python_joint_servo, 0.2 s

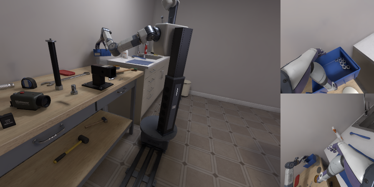R joints 58 42 -21 120 -102 75 -84, 509 -93 1325, -1 94 -34, 98 -6 -21, 96, tips 15 -12 123, 21 106 124, 4 106 125, -13 107 122, -28 104 102. L joints 42 48 -12 85 42 -84 37, 639 461 1072, 9 -22 -97, -87 -49 3, 96, tips 14 13 121, 21 -110 119, 3 -115 121, -12 -115 117, -28 -108 99. Torso joints 770. Base. Camera -944 963 1229, 76 -52 -39, -54 -84 8
right.servo_j([1.017, 0.730, -0.361, 2.102, -1.780, 1.313, -1.461])
right.gripper.move(0.096)
right.move_thumb(0.015, -0.012, 0.123)
right.move_index(0.021, 0.106, 0.124)
right.move_middle(0.004, 0.106, 0.125)
right.move_ring(-0.013, 0.107, 0.122)
right.move_little(-0.028, 0.104, 0.102)
left.servo_j([0.733, 0.841, -0.210, 1.491, 0.726, -1.457, 0.645])
left.gripper.move(0.096)
left.move_thumb(0.014, 0.013, 0.121)
left.move_index(0.021, -0.110, 0.119)
left.move_middle(0.003, -0.115, 0.121)
left.move_ring(-0.012, -0.115, 0.117)
left.move_little(-0.028, -0.108, 0.099)
torso.move(0.770)
base.move(0.000, 0.000, 0.000)

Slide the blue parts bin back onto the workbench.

right.servo_j([1.016, 0.731, -0.359, 2.102, -1.778, 1.313, -1.462])
left.servo_j([0.591, 0.934, -0.099, 1.558, 0.779, -1.395, 0.646])
left.move_thumb(0.012, -0.012, 0.124)
left.move_index(0.020, -0.105, 0.121)
left.move_middle(0.006, -0.100, 0.123)
left.move_ring(-0.011, -0.105, 0.120)
left.move_little(-0.028, -0.109, 0.099)
